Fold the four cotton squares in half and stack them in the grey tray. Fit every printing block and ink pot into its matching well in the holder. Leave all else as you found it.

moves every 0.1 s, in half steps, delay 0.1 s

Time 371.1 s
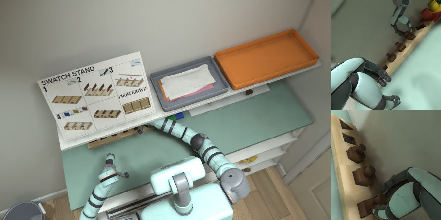C558 R441847446491599507420488559028t513519605i518560606m503559605e530815398 L420835382495598520524521405029t513481604i518440605m503440605e393837299

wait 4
R503494499
R503488497
R503480497
R506474496
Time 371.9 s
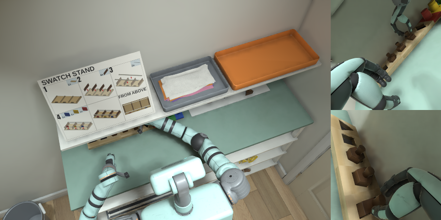C558 R441845446491599507420488559029t513518605i518560606m503561605e530815398 L420835382495598520524521405029t513481604i518440605m503440605e393837299

R512474492502502501500
R521478489501504503500
R540482496501508503500
R555486502501514503500
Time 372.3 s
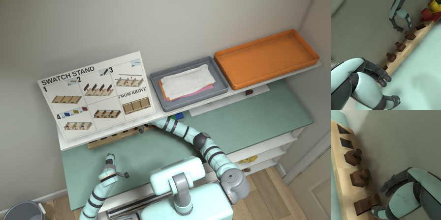C558 R444841444490599508421487560029t513518605i518560606m503561605e533816399 L420835382495598520524521405029t513481604i518440605m503440605e393837299

R571492510502520501500
R584494516500524500500
R589496520500526500500
R588496521500528500500
